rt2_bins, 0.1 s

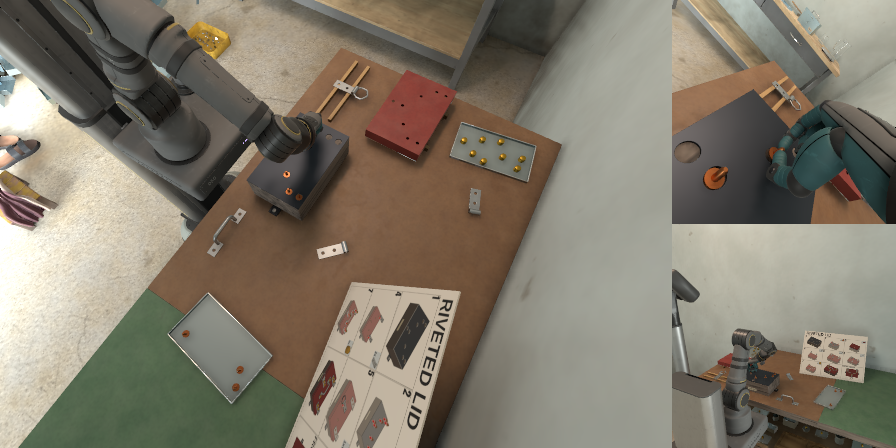R 390 139 81, -4 12 -99, -8 99 12, 0, tips 15 30 90, 16 45 92, 6 37 56. Base. Camera 675 -208 702, -19 29 -94, 85 52 -1

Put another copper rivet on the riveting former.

0 128 128 126 128 128 128 255 128 128 128 128 128 128 128 128 128 128 128 128
